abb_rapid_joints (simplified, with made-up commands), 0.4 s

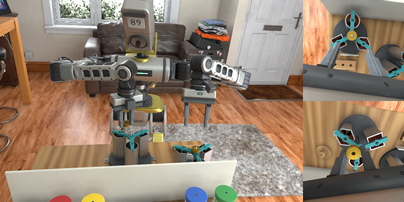R joints 104 19 -85 88 -76 101 -138, 440 -42 172, -1 0 -100, -47 88 0, 31. L joints 102 46 -75 100 -93 100 51, 496 210 218, 34 -1 -94, -3 -100 0, 60. Torso joints 297. Base. Camera 1234 11 675, -89 4 -45, 2 100 6
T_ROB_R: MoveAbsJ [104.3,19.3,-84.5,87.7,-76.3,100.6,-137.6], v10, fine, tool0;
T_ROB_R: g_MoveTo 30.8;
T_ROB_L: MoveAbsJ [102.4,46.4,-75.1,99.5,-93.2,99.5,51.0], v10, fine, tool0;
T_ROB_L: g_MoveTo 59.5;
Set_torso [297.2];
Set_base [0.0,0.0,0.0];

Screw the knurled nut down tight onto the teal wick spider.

T_ROB_R: MoveAbsJ [102.9,14.7,-84.6,82.8,-78.6,100.2,-159.8], v80, fine, tool0;
T_ROB_R: g_MoveTo 0.0;
T_ROB_L: MoveAbsJ [102.3,46.4,-75.2,99.6,-93.2,99.4,51.0], v10, fine, tool0;
